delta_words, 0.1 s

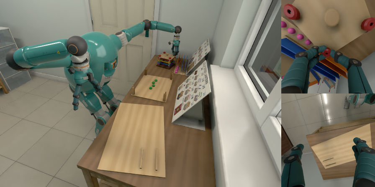R -228 415 557, 0 100 0, 44 0 90, 126, tips 0 -75 146, 12 74 147, -12 74 147. L 359 547 1512, 1 100 -1, -31 1 95, 6, tips 0 11 143, 12 -12 145, -12 -12 145. Base. Camera 666, 2 57 82, 100 -3 0

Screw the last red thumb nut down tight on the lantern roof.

R right 1 L down 2 near 1 cw 2 close 6t500489495i500509497m500508497
